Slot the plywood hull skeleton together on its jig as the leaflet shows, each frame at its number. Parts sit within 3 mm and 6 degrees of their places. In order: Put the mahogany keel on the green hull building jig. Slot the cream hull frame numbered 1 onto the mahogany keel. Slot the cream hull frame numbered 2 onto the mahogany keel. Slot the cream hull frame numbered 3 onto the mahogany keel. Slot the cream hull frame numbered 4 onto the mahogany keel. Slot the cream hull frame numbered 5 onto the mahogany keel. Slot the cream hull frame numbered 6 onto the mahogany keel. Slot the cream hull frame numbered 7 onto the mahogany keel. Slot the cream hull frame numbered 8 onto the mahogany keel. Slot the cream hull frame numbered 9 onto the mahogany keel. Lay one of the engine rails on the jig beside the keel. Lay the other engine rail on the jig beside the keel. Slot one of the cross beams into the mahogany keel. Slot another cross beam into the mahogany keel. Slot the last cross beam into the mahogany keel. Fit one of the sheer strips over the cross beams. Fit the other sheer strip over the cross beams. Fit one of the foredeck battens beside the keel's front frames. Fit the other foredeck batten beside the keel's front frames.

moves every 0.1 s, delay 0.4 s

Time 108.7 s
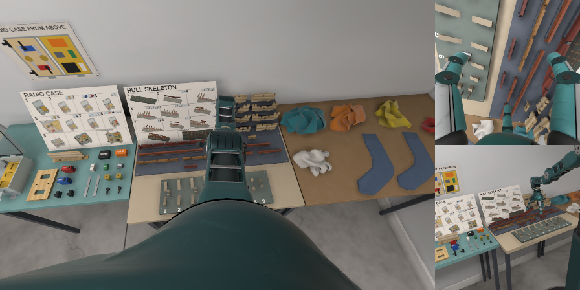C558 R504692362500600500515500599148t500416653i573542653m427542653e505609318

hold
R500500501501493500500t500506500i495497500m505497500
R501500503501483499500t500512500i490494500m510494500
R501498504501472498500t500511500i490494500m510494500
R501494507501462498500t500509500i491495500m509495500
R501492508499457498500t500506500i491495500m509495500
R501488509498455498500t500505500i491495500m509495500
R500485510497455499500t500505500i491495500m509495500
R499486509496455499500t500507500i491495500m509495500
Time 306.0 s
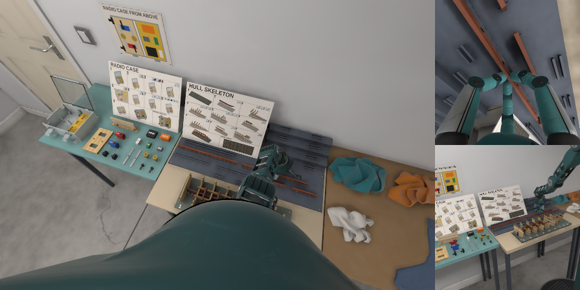C558 R569720353502600507402504480008t500489653i513507653m490506653e526629295

Rt500509496i488493494m510494493
Rt500514493i482490489m515491488
Rt500512493i482489489m516491488
Rt500511494
Rt500511494
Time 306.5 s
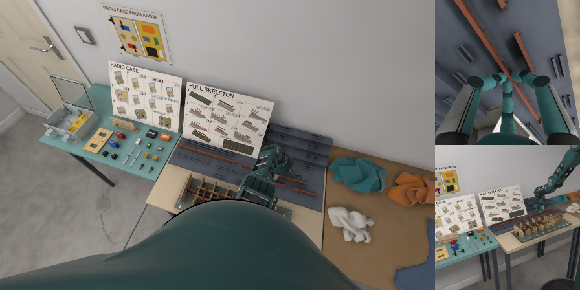C558 R569720353502600507402504480003t500492651i513507652m494503652e526629295

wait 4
R501500501
hold
hold
hold
R501497500
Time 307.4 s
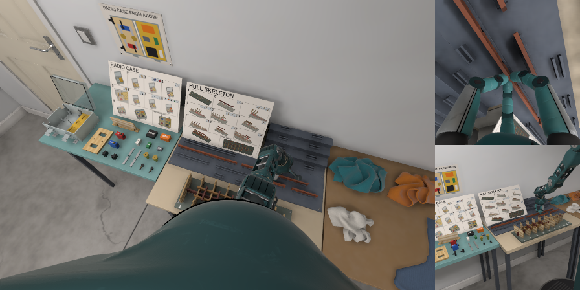C558 R569720353502600507402503480002t500493651i512507652m495503651e526629295

R500493500
R500491500
R498489499
R492486494
R484482490500500501500
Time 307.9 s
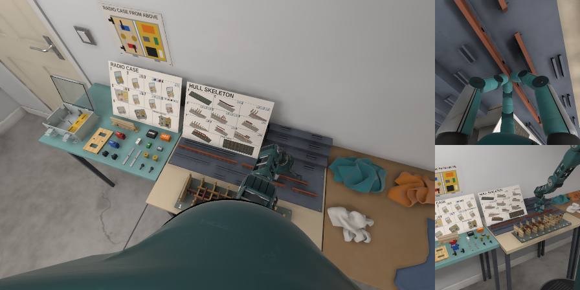C558 R569719353502600506402503480002t500493651i512507652m495503651e526630294

R474480482499500502500
R465479476499500502500
R457479471498500502500
R451479468497500502500
R448482466497500502500
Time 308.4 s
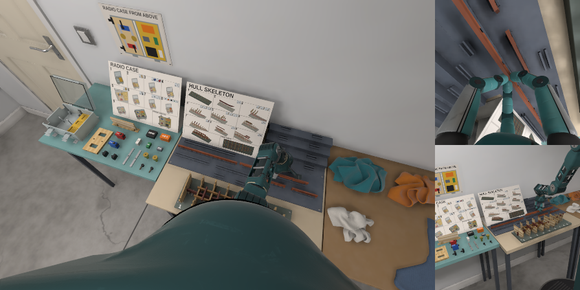C558 R563711349501600506402502480002t500493651i512507652m495503651e519638282

R447484466497500502500
R446486466497500502500
R446488466497500501500
R445491466497500501500
R445494467496500501500
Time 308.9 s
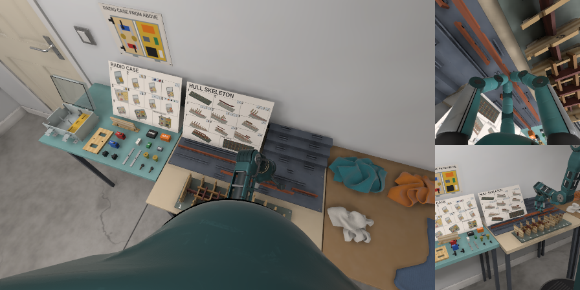C558 R537700331499600503402499480002t500493651i512507652m495503651e507645261

R447498469496500500500
R451502472497500500500
R463508479
R477512486498501501500
R489509494
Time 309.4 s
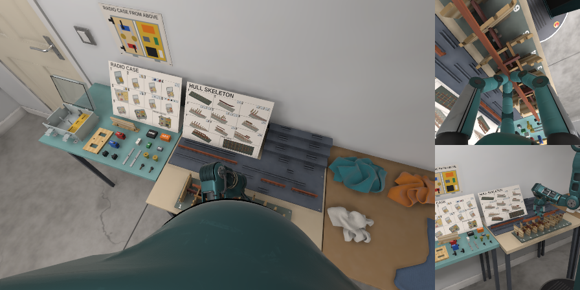C558 R508695313499600499402499480002t500493651i512507652m495503651e504647246

hold
hold
hold
hold
hold
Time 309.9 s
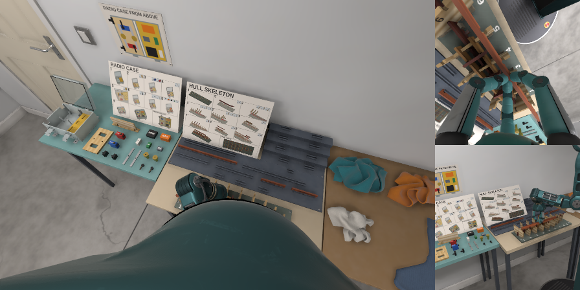C558 R497699306499600496402498480002t500493651i512507652m495503651e505647244

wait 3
R500505499
R500510499
R500511499
R500508500
R500508500
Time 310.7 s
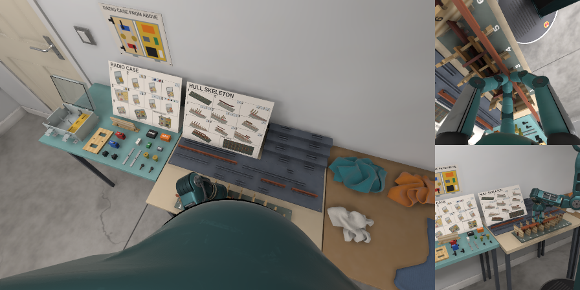C558 R497699306498600496402498480002t500493651i512507652m495503651e505647244

R501508500
R501508500
R500508499
R500507499
R500505500
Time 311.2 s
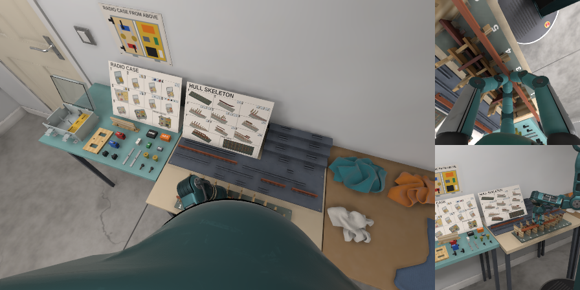C558 R497704306498600496402498480002t500493651i512507652m495503651e505647244

hold
hold
hold
Rt500493502i504502500m496502501
hold
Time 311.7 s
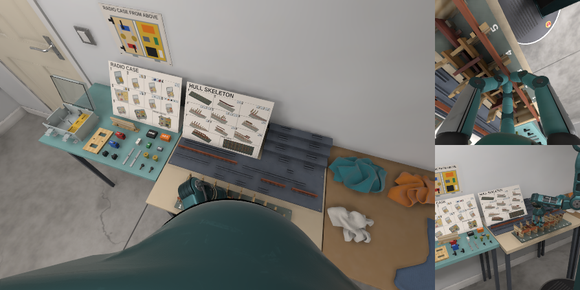C558 R497708306498600496402498480002t500493651i512507652m495503651e505647243

Rm496502500
Ri504502500m496502500
Ri504502500m496502500
hold
Rm498501501
hold
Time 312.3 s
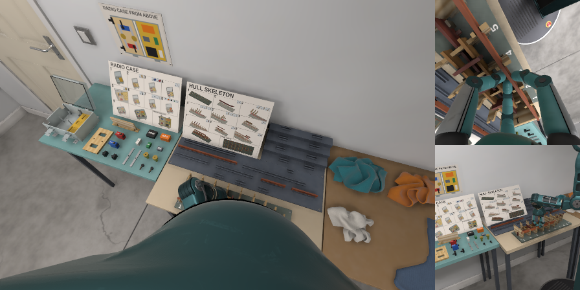C558 R497708306498600496402498480012t500486653i516509652m491505652e505647243

Ri500500501
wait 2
R499488506499498500500t500493500m494503500
R498477515498494500500
R496480535496487501500
R495489552495480501500
R493494562496476501500
